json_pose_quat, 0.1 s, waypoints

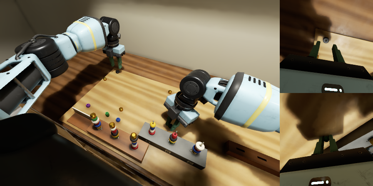R 462 27 824, -18 10 -98, -53 -85 1, 19. L 667 419 863, 1 -1 -100, -1 -100 1, 40. Base. Camera 200 35 1266, 61 30 -74, 45 -90 0
{"right": {"position": [0.462, 0.027, 0.824], "rotation": [0.025, -0.956, 0.273, 0.102], "gripper": 0.019}, "left": {"position": [0.667, 0.419, 0.863], "rotation": [0.005, 1.000, -0.003, 0.005], "gripper": 0.040}, "base": [0.000, 0.000, 0.000]}

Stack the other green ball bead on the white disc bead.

{"right": {"position": [0.462, 0.027, 0.838], "rotation": [0.026, -0.956, 0.273, 0.101], "gripper": 0.012}, "left": {"position": [0.667, 0.418, 0.863], "rotation": [0.000, 1.000, -0.003, 0.003]}, "base": [0.000, 0.000, 0.001]}
